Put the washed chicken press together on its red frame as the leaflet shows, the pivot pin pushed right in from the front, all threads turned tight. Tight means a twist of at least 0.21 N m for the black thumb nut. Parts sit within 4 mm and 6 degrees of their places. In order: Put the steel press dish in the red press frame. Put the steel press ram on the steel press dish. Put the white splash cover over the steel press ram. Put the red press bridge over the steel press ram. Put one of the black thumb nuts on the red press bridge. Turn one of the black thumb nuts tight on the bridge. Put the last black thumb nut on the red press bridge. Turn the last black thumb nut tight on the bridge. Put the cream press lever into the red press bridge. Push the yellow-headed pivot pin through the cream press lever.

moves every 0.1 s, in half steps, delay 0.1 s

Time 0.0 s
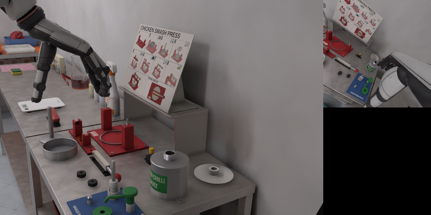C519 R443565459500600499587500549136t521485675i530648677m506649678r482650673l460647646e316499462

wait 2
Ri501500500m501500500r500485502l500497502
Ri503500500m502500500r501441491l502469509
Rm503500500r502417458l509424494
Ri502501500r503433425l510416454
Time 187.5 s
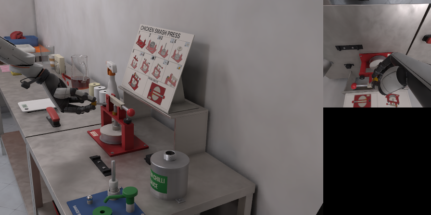C519 R435606565600507498494594532007t521551677i533579679m508579678r486561580l469559572e339518476

R489508521478472494500
R491508521479472491500
R492506523479472489500
R492506523477472490500
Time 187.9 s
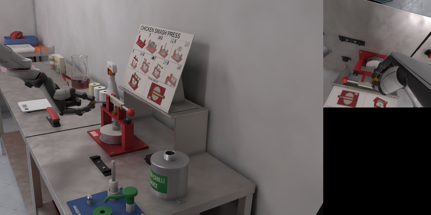C519 R432608571598502518495599514007t521551677i533579679m508579678r486561580l469559572e339518478

R494506524477472490500
R496506523479474491500
R496504523479474491500
R495504521481476490500t500514496i498491496m500494497
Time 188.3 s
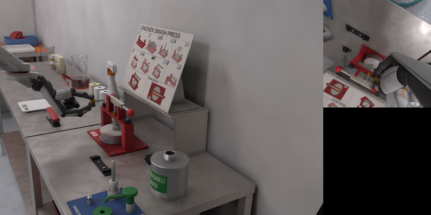C519 R431609578593500538501600497007t521551677i533579679m508579678r486561580l469559572e340518479

R498504516486480492500
R498504512490486495500
R498502507492492497500
R499500503495496498500
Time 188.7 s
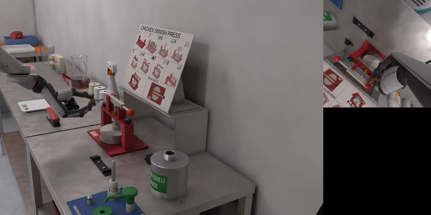C519 R430610582587500550508599486007t521551677i533579678m508579678r486561580l469559572e340518480

R500498500499498498500
hold
hold
hold
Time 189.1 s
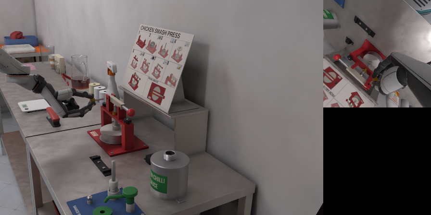C519 R430610583586500551509599485007t521551677i533579678m508579678r486561580l469559572e340518481

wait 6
R501500497
hold
hold
R501498497
hold
R502498499
R503498503
R507498506498502501500
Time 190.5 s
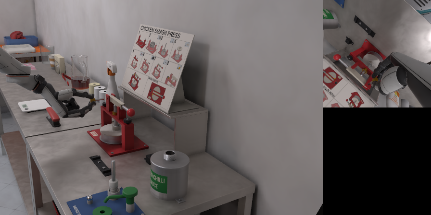C519 R430610583586500551509599485007t521551677i533579678m508579678r486561580l469559572e340518481

R509498507498504501500
R510498509501504502500
R510500505
R510498505
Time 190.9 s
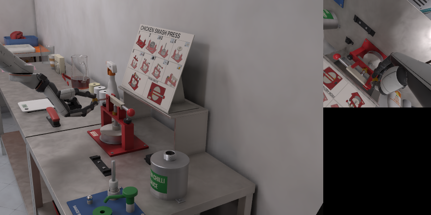C519 R432610585587501549508599485007t521551677i533579678m508579678r486561580l469559572e341518484

R510498503
R508498503
R510498503
R510498505
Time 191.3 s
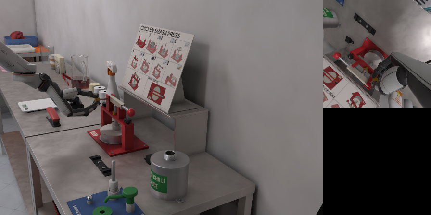C519 R434610586587501549508599485007t521551677i533579678m508579678r486561580l469559572e342519485

R514498508
R516498509
R518500508
R517500506
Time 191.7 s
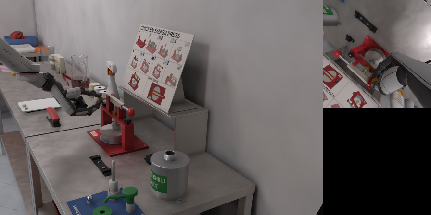C519 R437610588587501549508599485007t521551677i533579678m508579678r486561580l469559572e344519488

R516498507
R513498506
R513498506
R513498506
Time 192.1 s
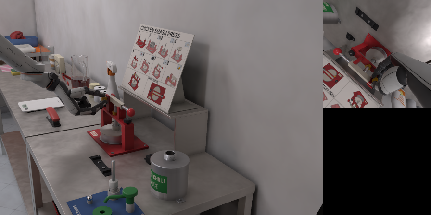C519 R441611590587501549508599485007t521551677i533579678m508579678r486561580l469559572e345520490

hold
Rt502515495
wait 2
Rt501507498i499496499m500497499
Rt500500501i500500501m500499500
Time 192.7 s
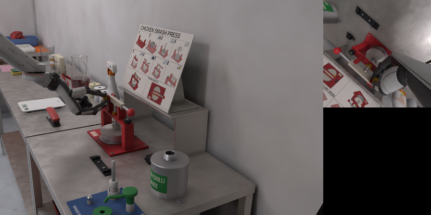C519 R442611591587501549507599485007t521551676i533579678m508579677r486561580l469559572e346520491

Rt500499500i500501500m500501500
Rt500499500i500502500m500502500
Rt500499500i500503500m500503500
R504498500t500498499i500504500m500504500
